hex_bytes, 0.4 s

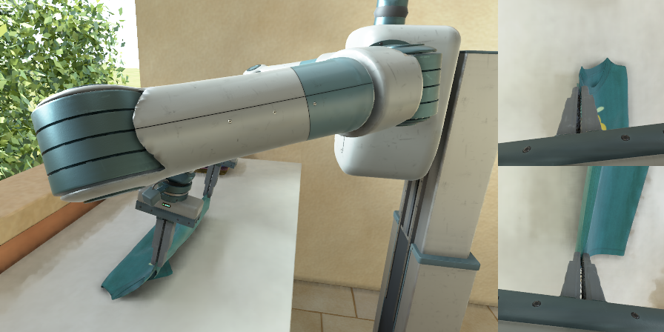R -121 444 1031, -23 97 5, -96 -23 16, 3. L -187 443 648, -23 97 4, -96 -23 17, 4. Base. Camera 1339, 1 32 95, 100 -3 0

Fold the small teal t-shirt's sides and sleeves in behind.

7FE9946CC99681381BF8B7FF9916CB99D80D803F87800800800
